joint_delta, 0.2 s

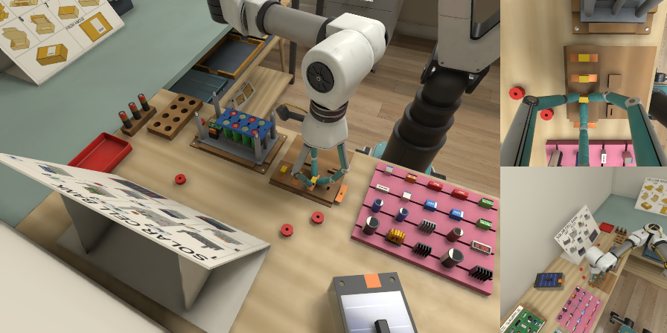R joints 86 60 -79 132 87 -95 -78, 482 -223 849, 0 0 -100, -86 52 1, 13, tips 0 -15 199, 12 9 199, -7 4 197. Torso joints 262. Base. Camera 872 -144 1409, -52 -32 -79, -45 89 -7

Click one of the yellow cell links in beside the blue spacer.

R526504522501539476499487t500505499i493494497m502499499
